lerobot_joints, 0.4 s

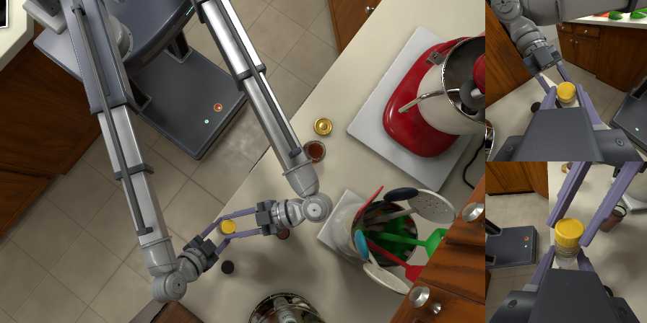R joints 33 140 139 40 -108 -105, 636 -382 986, 8 68 -73, 98 -18 -6, 41. L joints -27 198 219 62 -101 -100, 643 -367 1050, -57 -68 -46, -75 66 -6, 38. Torso joints 671. Camera 650 -319 1887, -10 13 -99, 80 60 0
{"right_j1.pos": 33.3, "right_j2.pos": 139.7, "right_j3.pos": 139.4, "right_j4.pos": 40.1, "right_j5.pos": -108.1, "right_j6.pos": -105.1, "right_grip.pos": 51, "left_j1.pos": -27.2, "left_j2.pos": 198.3, "left_j3.pos": 219.5, "left_j4.pos": 62.1, "left_j5.pos": -101.1, "left_j6.pos": -99.6, "left_grip.pos": 47, "t1.pos": 670.8}

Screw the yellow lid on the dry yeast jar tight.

{"right_j1.pos": 33.4, "right_j2.pos": 140.1, "right_j3.pos": 139.8, "right_j4.pos": 40.3, "right_j5.pos": -108.5, "right_j6.pos": -104.7, "right_grip.pos": 40, "left_j1.pos": -27.1, "left_j2.pos": 197.1, "left_j3.pos": 218.3, "left_j4.pos": 62.2, "left_j5.pos": -100.5, "left_j6.pos": -99.8, "left_grip.pos": 75, "t1.pos": 670.8}
